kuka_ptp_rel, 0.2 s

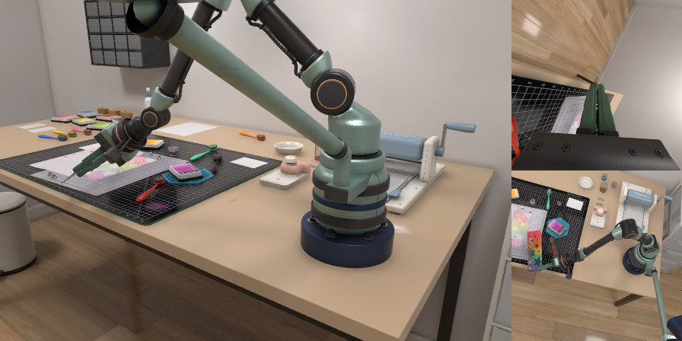R joints -21 38 112 -27 80, 543 213 105, 78 31 -55, 44 36 82, 1. Camera -284 685 395, 56 -76 -32, -81 -59 0

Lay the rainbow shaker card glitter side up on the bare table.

PTP_REL {A1 1.08, A2 -6.98, A3 2.77, A4 11.27, A5 -13.80}
GRIP(0.0)
